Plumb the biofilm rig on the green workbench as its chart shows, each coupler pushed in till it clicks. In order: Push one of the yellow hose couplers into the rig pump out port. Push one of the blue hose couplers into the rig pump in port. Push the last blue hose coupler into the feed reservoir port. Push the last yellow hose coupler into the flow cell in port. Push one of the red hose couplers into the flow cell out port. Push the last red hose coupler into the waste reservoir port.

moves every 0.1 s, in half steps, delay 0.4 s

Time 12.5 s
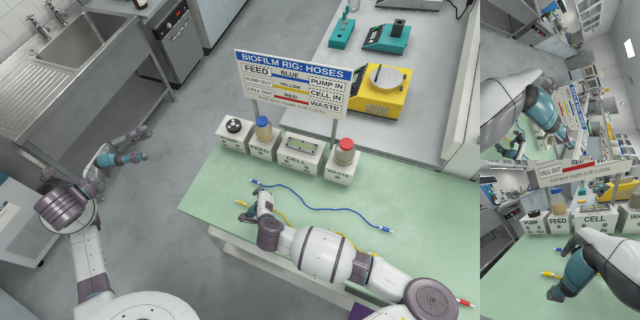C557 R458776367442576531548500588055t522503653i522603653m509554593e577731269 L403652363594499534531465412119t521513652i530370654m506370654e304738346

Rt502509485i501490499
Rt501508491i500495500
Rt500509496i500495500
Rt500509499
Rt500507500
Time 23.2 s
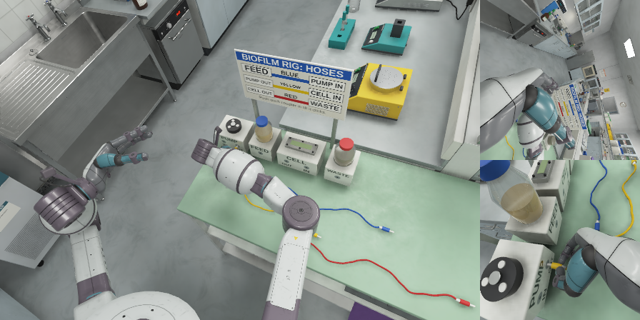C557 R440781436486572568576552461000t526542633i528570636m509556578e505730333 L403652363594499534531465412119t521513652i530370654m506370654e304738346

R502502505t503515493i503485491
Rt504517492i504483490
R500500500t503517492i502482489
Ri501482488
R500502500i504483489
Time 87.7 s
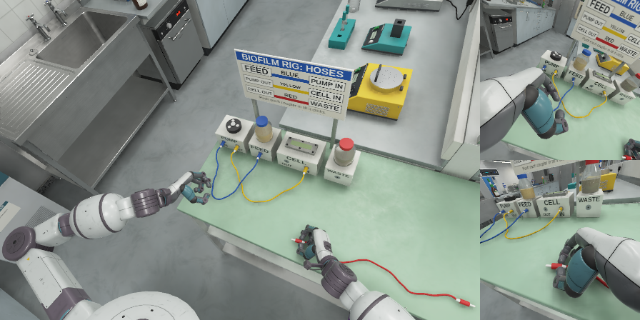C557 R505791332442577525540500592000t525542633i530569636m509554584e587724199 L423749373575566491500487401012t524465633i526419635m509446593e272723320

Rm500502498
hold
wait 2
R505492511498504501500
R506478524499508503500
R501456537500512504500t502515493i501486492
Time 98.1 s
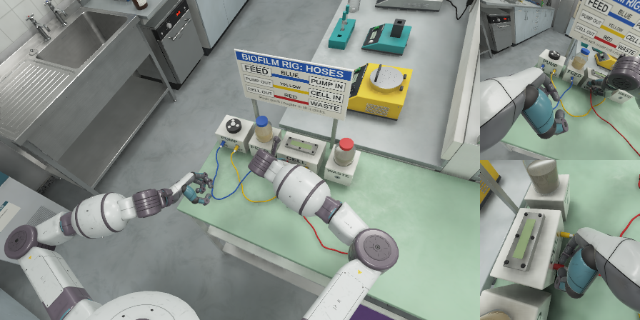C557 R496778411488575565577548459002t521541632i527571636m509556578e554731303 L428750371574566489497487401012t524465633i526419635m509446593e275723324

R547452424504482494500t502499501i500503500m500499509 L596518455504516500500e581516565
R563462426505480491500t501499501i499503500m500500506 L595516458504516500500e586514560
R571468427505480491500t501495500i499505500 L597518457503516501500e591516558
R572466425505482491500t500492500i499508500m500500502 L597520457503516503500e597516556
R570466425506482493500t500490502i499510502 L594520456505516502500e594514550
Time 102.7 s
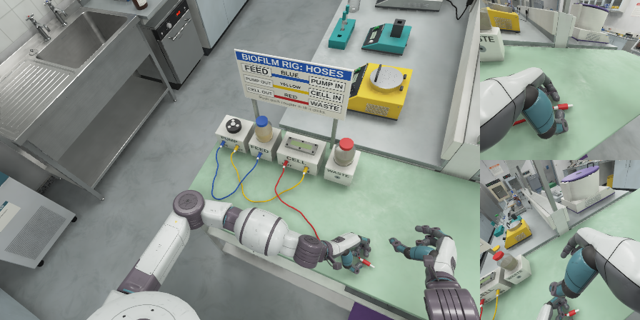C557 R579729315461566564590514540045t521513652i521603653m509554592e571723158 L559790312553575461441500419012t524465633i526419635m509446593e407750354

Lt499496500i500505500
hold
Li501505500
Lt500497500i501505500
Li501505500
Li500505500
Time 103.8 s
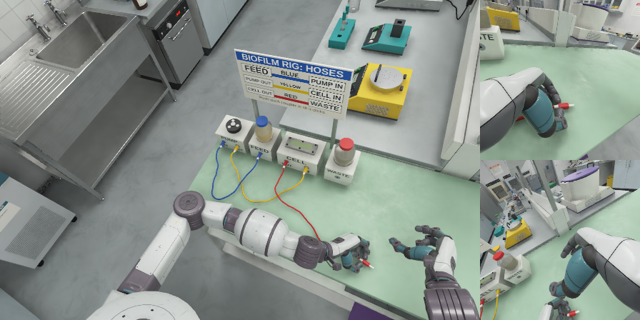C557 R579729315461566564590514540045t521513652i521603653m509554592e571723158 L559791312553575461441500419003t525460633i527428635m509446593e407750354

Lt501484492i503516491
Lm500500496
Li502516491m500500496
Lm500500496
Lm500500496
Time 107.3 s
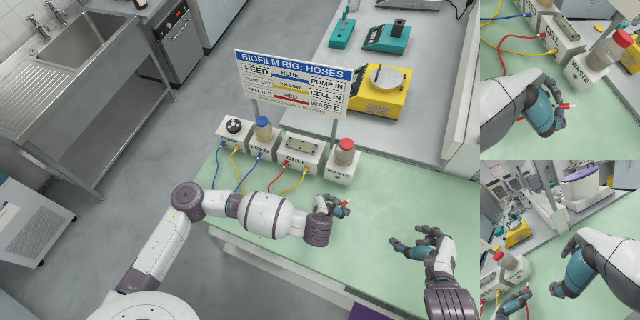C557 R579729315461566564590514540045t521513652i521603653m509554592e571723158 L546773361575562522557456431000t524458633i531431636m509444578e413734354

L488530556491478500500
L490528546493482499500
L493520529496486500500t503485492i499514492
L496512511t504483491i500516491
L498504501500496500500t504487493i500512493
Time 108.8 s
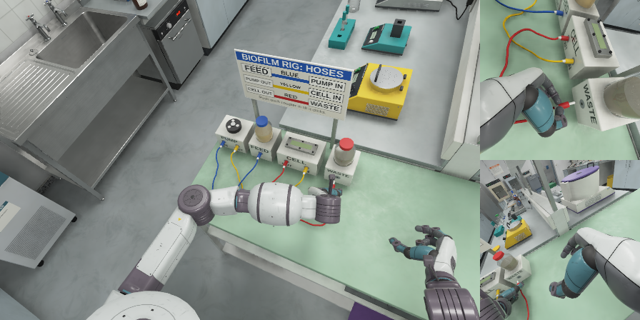C557 R579729315461566564590514540045t521513652i521603653m509554592e571723158 L542781379564565540576447462000t526458633i527430636m509444578e418735352

L507504506
L505504507
L507504506
L508502508
L506500508498502501500
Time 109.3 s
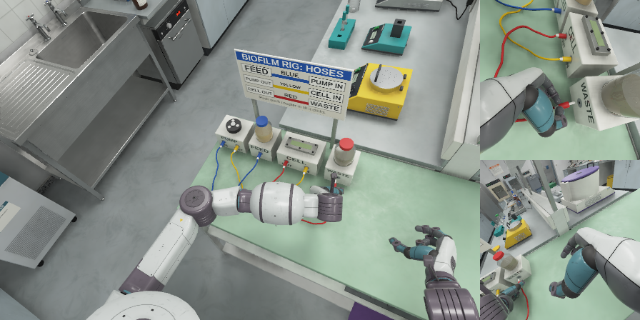C557 R579729315461566564590514540045t521513652i521603653m509554592e571723158 L544782381564565540576448462000t526458633i527430636m509444578e420735351

L502498510495504502500
L500494509489506505500
L499492507485508506500
L498492505489506505500
L497494503t500493497i501507496
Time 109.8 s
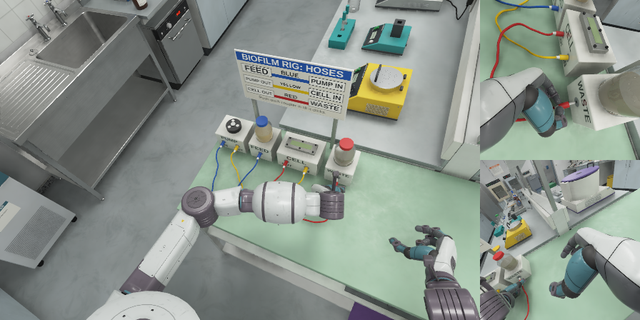C557 R579729315461566564590514540045t521513652i521603653m509554592e571723158 L545783383564566538576448462000t526458633i527430636m509444578e421735350

L499496503
L500496504
L501496506
L501494506
L501496508t501491496i502509495m500500501
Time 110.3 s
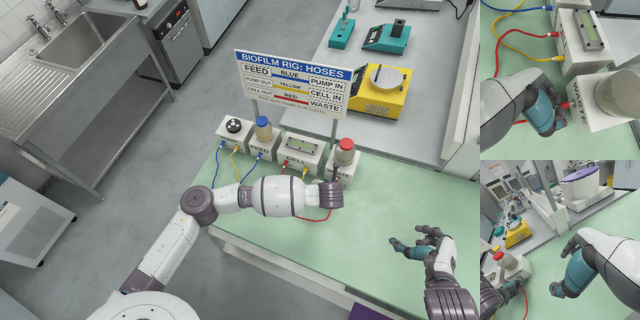C557 R579729315461566564590514540045t521513652i521603653m509554592e571723158 L545781384564571530576447463000t525458633i527430636m509444578e421734351

L504498509t501490495i502511494
L504500509t502488494i503512493
L506500508t502487493i503514492
Lt502485493i503515491
L500500500t503485492i502516490
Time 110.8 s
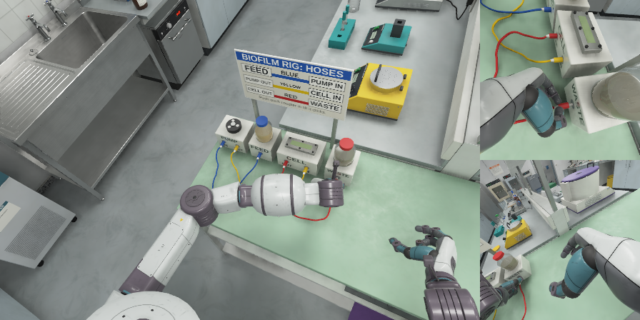C557 R579729315461566564590514540045t521513652i521603653m509554592e571723158 L545780385564571530577447463000t524457633i527430636m509444578e421733351

hold
hold
hold
hold
hold
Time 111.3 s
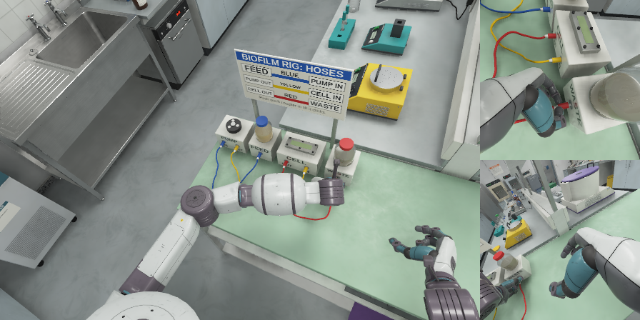C557 R579729315461566564590514540045t521513652i521603653m509554592e571723158 L545780386564571530577447463000t524457633i528430636m509444579e421733350

L500500504t503488494i503513492m500500499
L501500508t502492496i502509494m500499498
L505500511t502493497i502509495m500500499
L506500515t502491496i501510494
L506500515t503489495i502512493
L506500515t503488494i502513492m500500501
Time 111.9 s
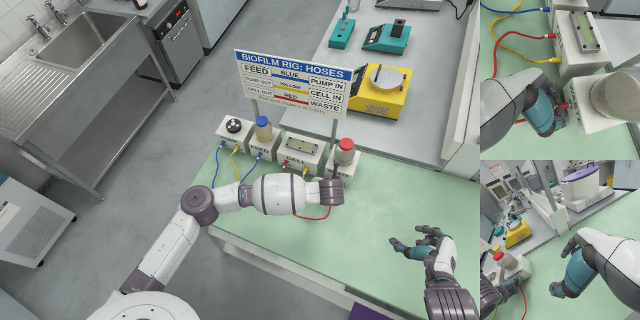C557 R579729315461566564590514540045t521513652i521603653m509554592e571723158 L546780386564571530576447463000t524457633i528430636m509444578e421733350

L506500515501502502500t504486494i503514492
L506500515t504485493i503516491
L507502516500500500500
L506500515i502516490
L506500515
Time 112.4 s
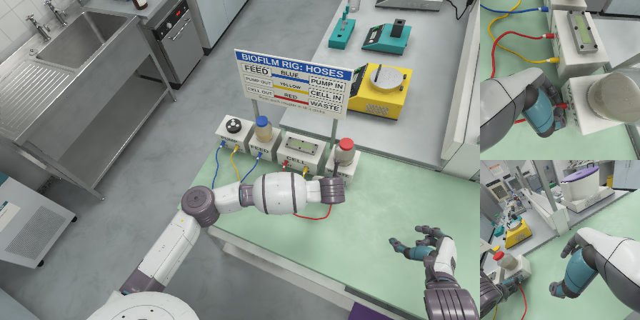C557 R579729314461566564590514540045t521513652i521603653m509554592e571723158 L546780387563572529577448463000t523457632i527430636m509444578e423733350

L506500515
hold
hold
L504502509
L503502507
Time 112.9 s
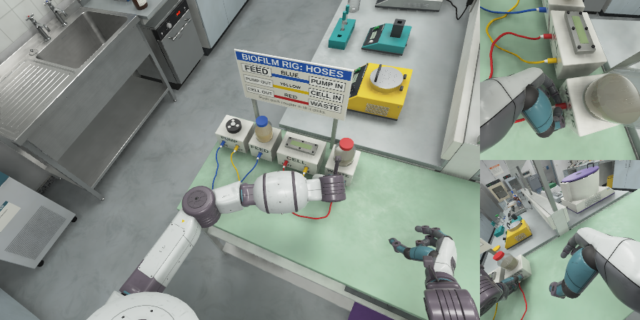C557 R579729314461566564590514540045t521513652i521603653m509554592e571723158 L547780389563572529577447463000t521457632i528430636m509444579e423732349

L502502505
Lt507485493
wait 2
L501502502t504492497i501509496
L500502500t499500500i500501500
L500502500t499501500i500499500
L497500499
L492490497t500501500i500498500
L482478493
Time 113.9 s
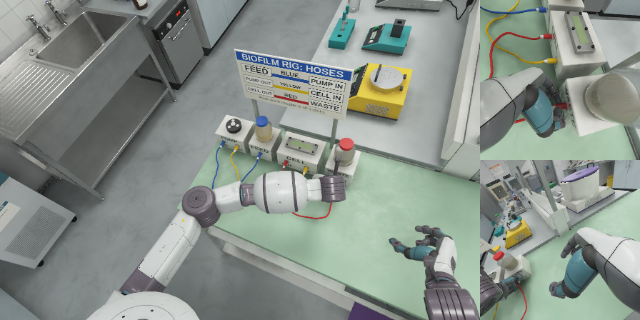C557 R579729315461566564590514540045t521513652i521603653m509554592e571723158 L547780388563571530577447463000t522458633i528430636m509444579e423732350

L465462485t500505500i499495500m500500501e468460521
L452450475t501508501i498490499m500501506e455446527
L443442460t502506500m500500507e444448527
L440444443t502502500m500500507e449436523
L443450431m500500507e451436517
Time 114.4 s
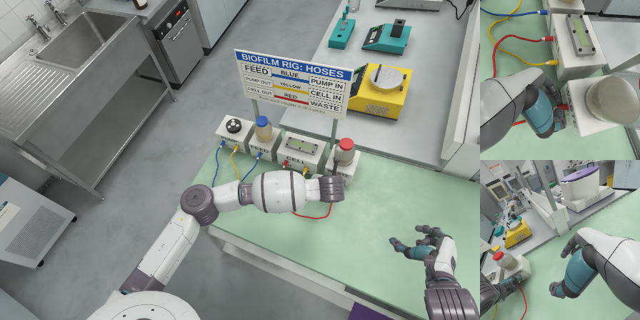C557 R579729315461566564590514540045t521513652i521603653m509554592e571723158 L544777387563571530577448463003t521459633i528428636m509444579e418729352

L448458422t501502500i499498500m500501506e462460513
L455462424t501506500i499494500m500501505
L461464432t500509500i498491500m500501503
L470466448t500510503i498490503
L478474460t498511509i498492507e491466500
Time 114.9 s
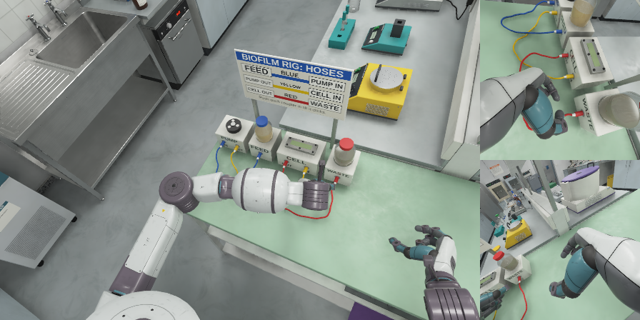C557 R579729315461566564590514541045t521513652i521603653m509554592e571723158 L529763373564571530576447462013t523465633i526418635m509445588e405714358

L488486477t497511514i498493511e493468499
Lt498510515i498493514
hold
Lt500502505
Lt500502502i499497502
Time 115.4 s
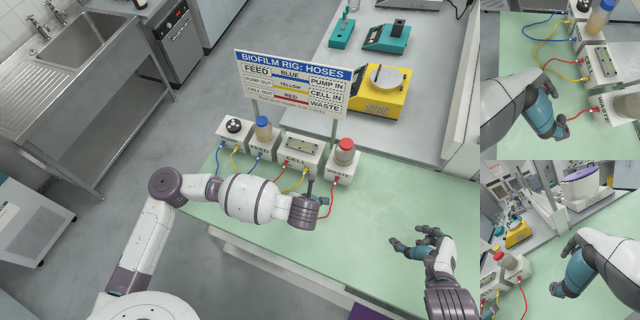C557 R579729315461566564590514541045t521513652i521603653m509554592e571723158 L520754358564571530576448462032t523479639i523406640m509446592e401707359

L500498500t500501501
Lt500499500
L500498500t501500500
Lt500501500
Lt500501500
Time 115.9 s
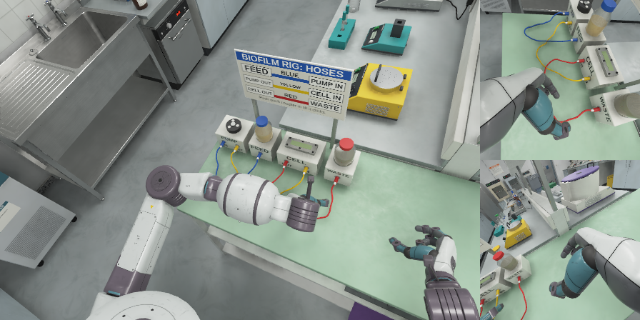C557 R579729315461566564590514540045t521513652i521603653m509554592e571723158 L520754358563571529576448462045t521487652i521398653m509446592e401707359

hold
hold
hold
hold
hold
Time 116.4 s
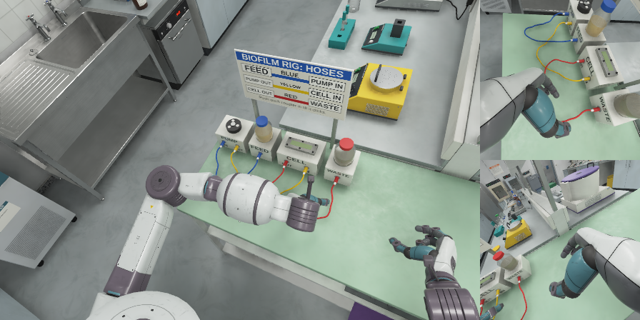C557 R579729315461566564590514540045t521513652i521603653m509554592e571723158 L520754358563572529577448463046t522487652i521397653m509446592e401707359

hold
hold
hold
hold
hold
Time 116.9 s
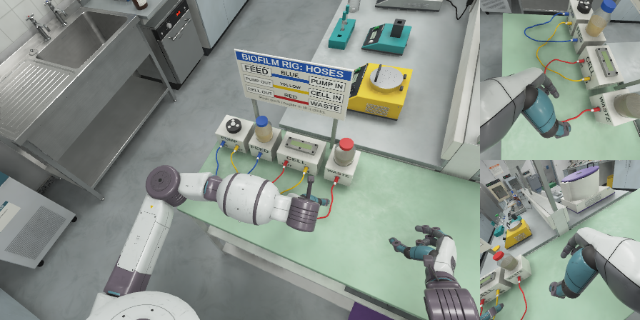C557 R579729315461566564590514540045t521513652i521603653m509554592e571723158 L520754358563572529577448463046t522487652i521397653m509446592e401707359

done
